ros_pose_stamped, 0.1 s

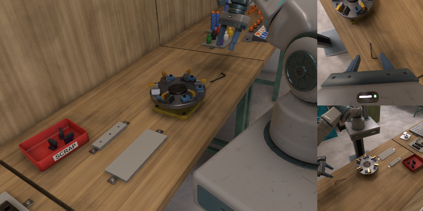R 529 -370 143, 6 41 -91, 98 -18 -2, 60. Base. Camera -51 444 525, 66 -51 -55, -66 -75 -10
pose: {position: {x: 0.5286, y: -0.3696, z: 0.1431}, orientation: {x: -0.752, y: -0.625, z: -0.156, w: 0.141}}
gripper: {position: 0.0597}
base: {forward: 0.0000, left: 0.0000, turn_left: 0.000}

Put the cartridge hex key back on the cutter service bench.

finished: true
